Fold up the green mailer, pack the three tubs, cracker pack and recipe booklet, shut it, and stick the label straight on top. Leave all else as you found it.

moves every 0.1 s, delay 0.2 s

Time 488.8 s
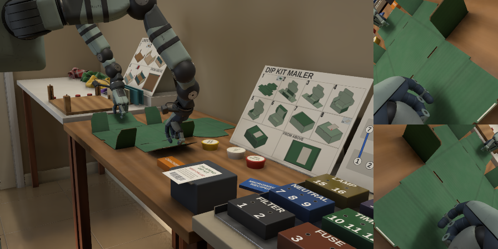C515 R494594551510598482452521585033t514507592i513568592m506537562r491534555e470484535 L433594653489598517445479581033t514494592i513432591m505463562r491467555e388483665

R490493512487500493500t499509496 L506492487512500508500
R497489501497500498500t498509495 L500489497502501502500t498491495
R505488490509500505500 L493487508491501494500t498491495
R512496481518500511500 L488495517483500488500
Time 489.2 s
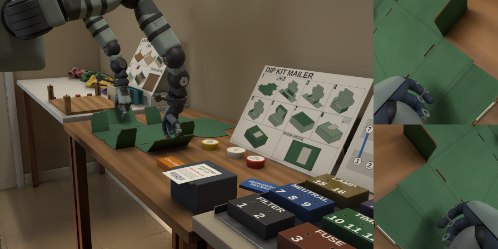C515 R493590553522590462455544578032t514508592i513568592m506537562r491534555e462476551 L434590650476590536449456574031t514492592i513432591m505463562r491467555e398476654

R513506478522500513500t500496501 L486506519479499486500t500503501
R510514481524500514500t501494502 L488515516477499484500t501506502
R508517484523500513500 L490517514478500484500t501506502
R505511488515500508500 L493512509486500490500t501504501
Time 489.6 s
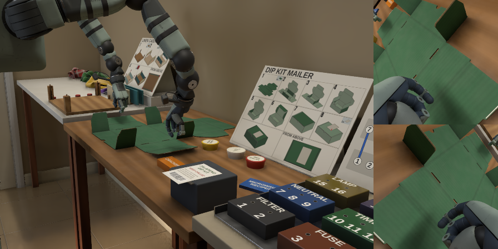C515 R496589548510598482451520585023t512517588i513568592m506537562r491534555e470481533 L431589655488598517445480581022t512483588i513432591m505463562r491467555e385478666

L496504504
Rt500499500 L499499500
hold
hold
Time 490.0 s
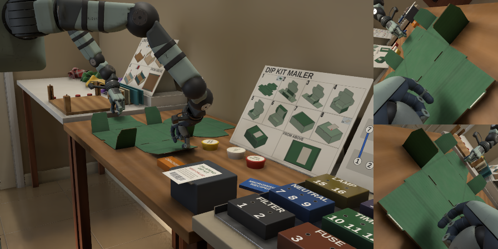C515 R498594544497600505450495586029t513511590i513568592m506537562r491534555e474497515 L429594658503600496444505583028t513489590i513432591m505463562r491467555e376490674

hold
hold
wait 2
R495478507499505499500 L499511497496500497500
R490457514497509498500 L499521495493500494500
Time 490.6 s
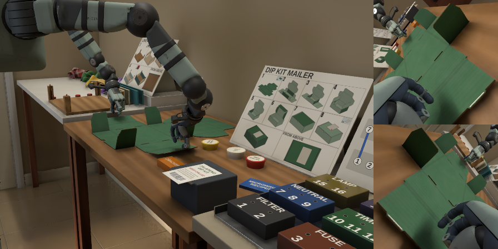C515 R498594545497600505450495586029t513511590i513568592m506537562r491534555e474497515 L429594658503600496444505583029t513489591i513432591m505463562r491467555e376490674

R483452522497512498500 L497517497494500496500
R476462528497514499500
R471481534498516500500
R468496540499517500500
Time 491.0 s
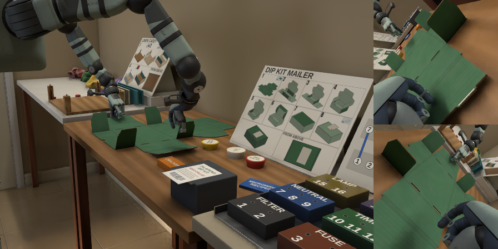C515 R495581550500600502460498592029t513511590i513568592m506537562r491534555e472478521 L429600657507599489445513582029t513489591i513432591m505463562r491467555e375498675

R467506542500517501500
R467511541501516500500
R469523534501514500500
R472535526500511500500
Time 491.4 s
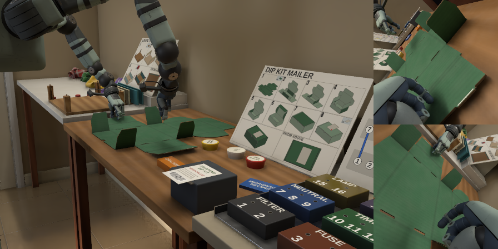C515 R482577566500600500484500599029t513511590i513568592m506537562r491534555e466467533 L429600657507599488445514582029t513489591i513432591m505463562r491467555e375498675

R477543518500509500500
R481543513501508500500
R488535507
R495524502
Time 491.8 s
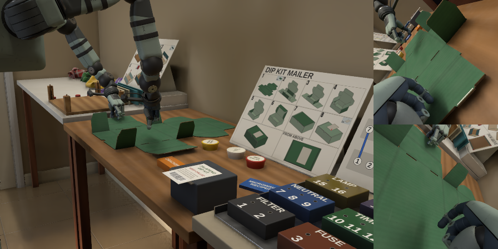C515 R471591578500600499501501600029t513511590i513568592m506537562r491534555e466476543 L429600657507599488445514582029t513489591i513432591m505463562r491467555e375498675

R499511500
hold
hold
hold
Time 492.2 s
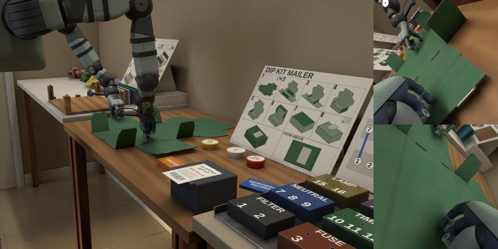C515 R468601580500600500505500600029t513511590i513568591m506537562r491534555e467486545 L429600657507599489445514582029t513489591i513432591m505463562r491467555e375498675

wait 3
L500499499
hold
hold
Rt500499500 L505500492
L509500486
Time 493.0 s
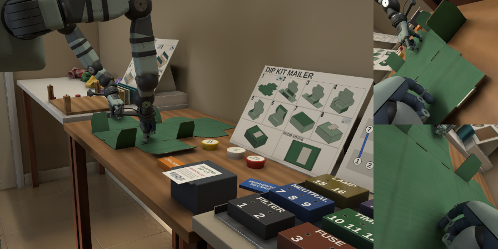C515 R468601581500600500505500600029t513511590i513568591m506537562r491534555e467486545 L429600657507599489445514582029t513489591i513432591m505463562r491467555e375498675

L510497483499500499500
L509492485
L507484488498500498500e497493502
Rt500499501 L506479491496500497500
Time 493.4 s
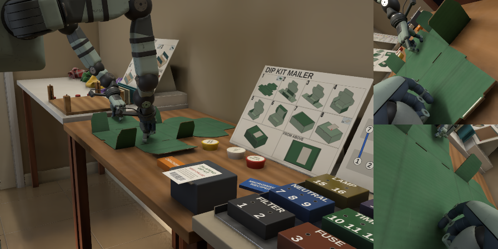C515 R468601581500600500505500600029t513511590i513568591m506537562r491534555e467486545 L432600652508599488445514582029t513489591i513432591m505463562r491467555e377498674

L505476491495500497500
Ri500501500 L505477491496500497500
L506477490496500497500t499499500
L506477490495500497500
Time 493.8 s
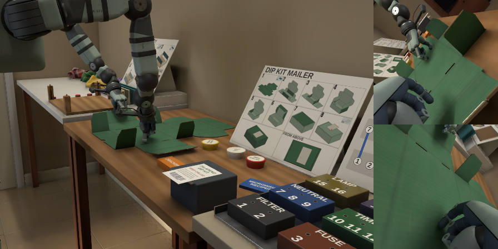C515 R468601581500600500505500600030t512510591i513568591m506537562r491534555e467486545 L434592648511598483445520581030t513490591i513432591m505463562r491467555e375495675

L506478489495500497500t499498500
L506480490496500497500
L504488493497500498500
Lt500499499
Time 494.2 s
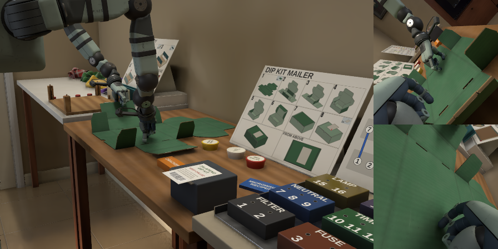C515 R468601581500600500505500600030t512510591i513568591m506537562r491534555e467486545 L437583644516596477446528580029t513490591i513432591m505463562r491467555e372491676

hold
hold
L499500500t500499500i500503500
L498500502i500505500
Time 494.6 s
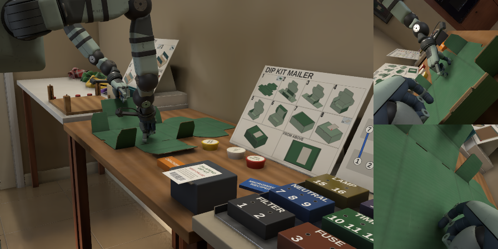C515 R468601581500600500505500600030t512510591i513568591m506537562r491534555e467486545 L438580643517595474447531579028t513489590i513432591m505463562r491467555e372490676

Rt501500500i500499500 L497501503
Rt500500499 L497501503i500505500
L497501503i500505500
Rt501500500 L497500503i500505500
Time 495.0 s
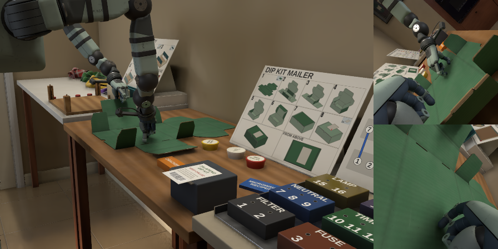C515 R468601581500600500505500600030t513510591i513568591m506537562r491534555e467486545 L437580644517595474447531579026t513489591i513436591m505463562r491467555e371490676

L497500503i500505500
Ri500500501 L497501504i500505500
L497501504i500505500
L497501503i500505500
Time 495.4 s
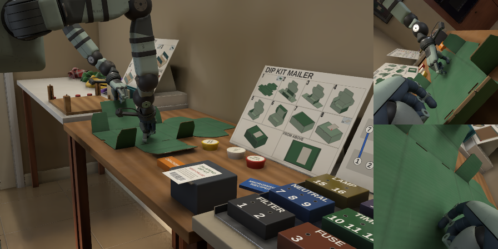C515 R468601581500600500505500600029t513511591i513568591m506537562r491534555e467486545 L436581646517595474447531579023t513488591i514442591m505463562r491467555e370490676

Rt501499500 Li500505500
Li500505500
Li500505500
Li500505500
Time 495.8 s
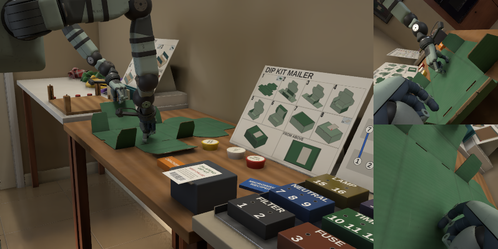C515 R468601581500600500505500600029t513511591i513568591m506537562r491534555e467486545 L435581647517595474447531579020t513488591i515448592m505463562r491467555e369491677

Li500505500
Li500505500
Ri500501500 Li501505500
Lt501496499i501502498
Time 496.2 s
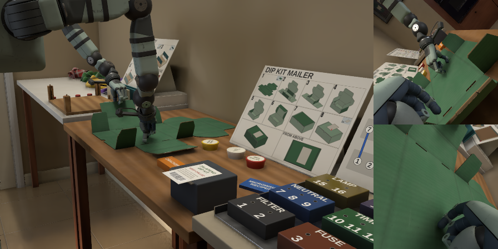C515 R468601581500600500505500600029t513510591i513567591m506537562r491534555e467486545 L435581647517595474447531579017t513488591i515453592m505464562r491467555e369491677

Ri499502500 Lt501490498i502506495m500500498r500500498
Lt501484496i502510491m500500497
Lt501483496i502512491r500500497
Lt501488497i501508495m500500497
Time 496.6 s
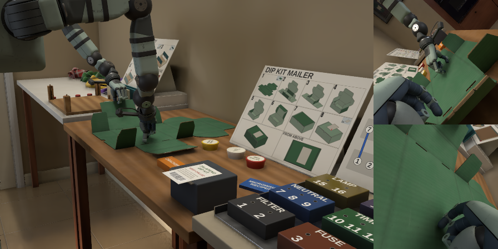C515 R468601581500600500505500600030t513510591i513568591m506537562r491534555e467486545 L435581647517595474447531579009t513483590i517459589m505463561r491466555e369491677

Lt502484494i502511494m500500497r500500498
Lt503484493i503512493r500500498
Rt501500500 Lt503484491i503513491m500500497r500500498
Li503514489r500500498
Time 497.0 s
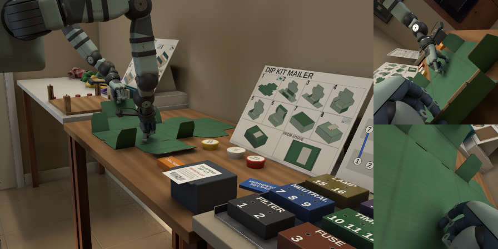C515 R468601581500600500505500600030t513510591i513569591m506537562r491534555e467486545 L435581647517595474447531579000t514475590i517463587m505463557r491466552e369491677

Lm500500498r500500498
Ri500500501 L505496494503500502500t502484490m500500498r500499498
L514487483509500506500
L521479473514500509500
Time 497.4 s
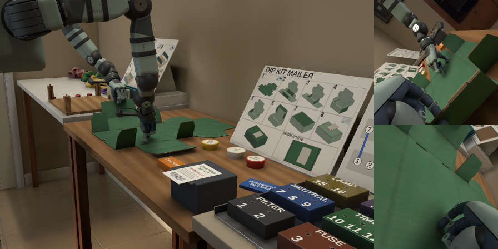C515 R468601581500600500505500600030t513511590i513569591m506537562r491534555e467486545 L435581647517595475447531579000t514474591i517463588m505463555r491466550e369491677

L523479467516500511500m500499499r500499499
L523483464517500512500e539466468
L523487463518500512500i504515486r500499499e542472462
L523493463518501512500e544481456
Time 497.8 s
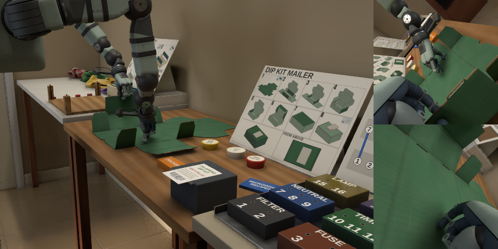C515 R468601581500600500505500600029t513511590i513568591m506537562r491534555e467486545 L442574637504600494444507582000t514474591i517462590m505463553r491465548e379478670

Rt501499500 L524499462517501511500e545489450
L525505462516500511500
L524511464515500510500t502485491i505516483r500499499
L523518466514500510500
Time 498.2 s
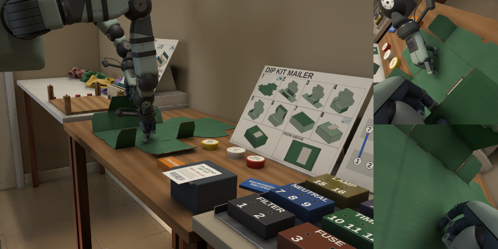C515 R468601581500600500505500600029t513511590i513568592m506537562r491534555e467486545 L451571622487597519445477581000t514474591i517461591m506462553r491464547e397468652

L522523470513500509500
Ri500499500 L519527474513500508500t501487493i505518481
L515528480512501508500e520540454
L507517492505501504500e509528484
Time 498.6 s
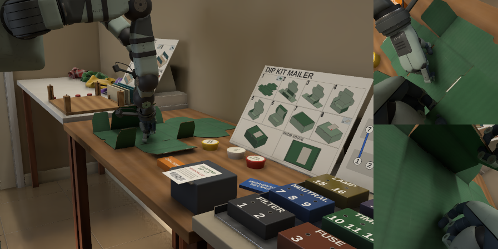C515 R468601581500600501505499600029t513511590i513569592m506537562r491534555e467486545 L460578608474588538450453573000t514473589i516459592m506462553r491463547e412473628

Rt500498501 L494492512493500496500t501489496i505519480e492494532
Rt500497501 L483474530485500489500
Rt499496501 L477471539482500487500
L475478540481500488500i505519479
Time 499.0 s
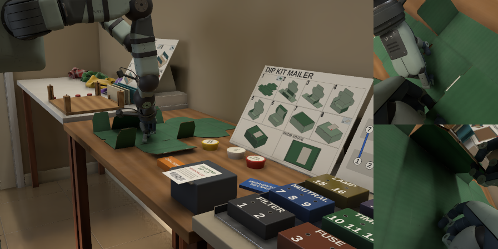C515 R468601580500600501505499600028t514512591i513568591m506537562r491534555e467486546 L461579606473588540451452573000t514473588i516459592m506462553r491463547e415480622

Rt499497500 L474484540480500488500
L474491539479500487500
L474498538479500486500
Rt500498500 L478503530483500488500
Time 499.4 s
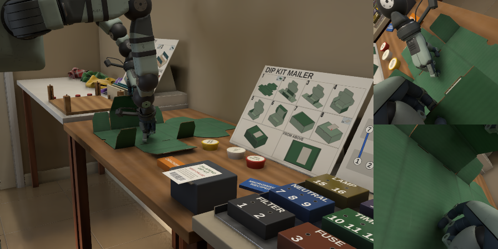C515 R468601581500600500505500600029t513510591i513568592m506537562r491534555e467486546 L452570623490598515445482581000t514473589i517460590m506462553r491463547e398470651

Ri500501500 L487504515490500494500
L495503502t500488495i505518480
Rt501499500
hold
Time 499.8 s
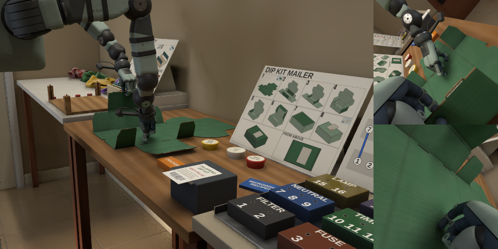C515 R468601581500600500505500600030t512509591i513567591m506537562r491534555e467486546 L446570633504600496444505582000t514473590i517461590m506462553r491463547e381475668

Lt500491497i503515486
Lt500497499i501506496
Lt500501500i500499500
Rt501499500
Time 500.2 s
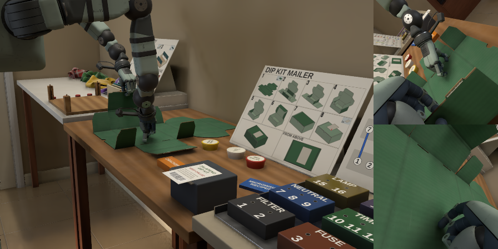C515 R468601581500600500505500600030t513510591i513568591m506537562r491534555e467486546 L446570633503600496444505582000t514473590i517461590m506462553r491463547e381475668

hold
Lt501502500i500499501
Lt500504500i499497501
Ri500499500 Lt500508500i499492501m500500502r500501502
Lt499510502i498485501m500500505r500502505
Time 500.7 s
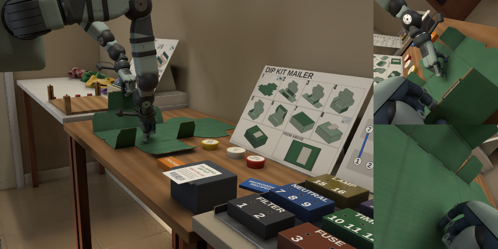C515 R468601581500600500505500600030t513510591i513569591m506537562r491534555e467486546 L445570632503600496444505583001t514475590i517460590m505462553r491463547e381475668

Lt499511501i498484501m500501506r500502506
Lt499508500i498486500m500501507r500502506
Lt500503500r500501504
Lt500499500m500500503r500500503
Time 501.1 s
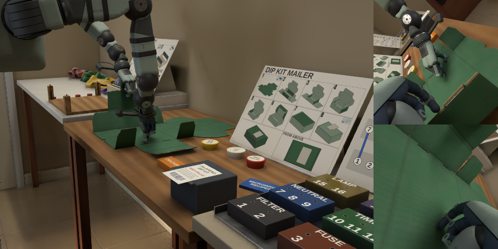C515 R468601581500600500505500600030t513510591i513568591m506537562r491534555e467486546 L445570632503600496444505583017t513485591i515447592m506463557r491465551e381475668

Lt501498500m500500502
Lt500498499r500500501
hold
L499497500t500499500
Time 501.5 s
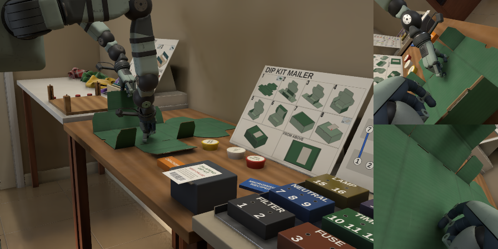C515 R468601581500600500505500600029t513510591i513568591m506537562r491534555e467486546 L445570632503600496444505583023t513487591i514439591m505463562r491466555e381475668

L497489504
L494479508
L493474509t500499500
L493475509t500498500
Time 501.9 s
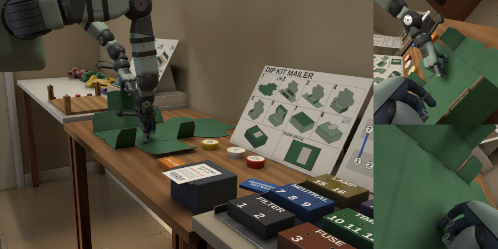C515 R468601581500600500505500600029t513510591i513568591m506537562r491534555e467486546 L445568633503600496444505583022t513486590i514439591m505463562r491466555e380474668

Ri499501500 L496485505t500497500
L498494501t501497500
hold
hold
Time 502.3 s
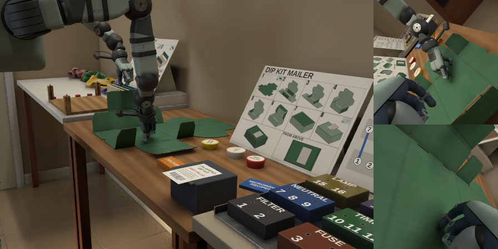C515 R468601581500600500505500600029t513510591i513568591m506537562r491534555e467486546 L442559637503600496444505583020t513484591i514439591m505463562r491466555e374468669

R500482497 L505498484501489501500t500502500i500497500
R502462495500499500500t501499501 L510497469502477502500t499506500i499494500
R512457486503494500500i500499500 L511496462502472502500t498507500i499493500
R522467474504488501500t499501500 L509498463502472502500e518496488
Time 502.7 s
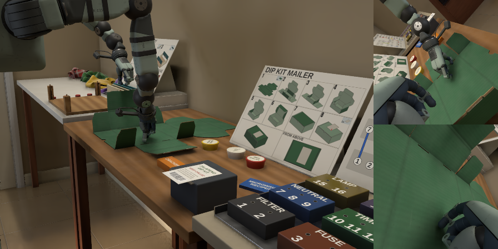C515 R468599580500600499505501600030t513510591i513569591m506537562r491534555e467484545 L443559635503600496439505579019t514483591i514439591m505463562r491466555e374467669

R531478466506484501500 L509508468502476502500t500502500
R535486463506483501500 L508522474502481501500
R536491462506482501500 L505538485501489500500
R534494463506482501500 L501549494
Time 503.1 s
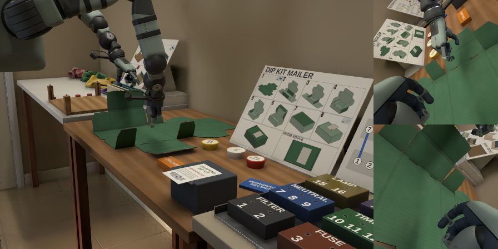C515 R476584572499600505490495599030t513510591i513568591m506537562r491534555e468473535 L447560620500600499413501550029t512489591i513432591m505463562r491466555e382465663

R529505463504483501500 L499553500
R524518463502485501500 L498555501
R518529467500488500500 L498553501
R513533472500491499500 L498549500e510545497
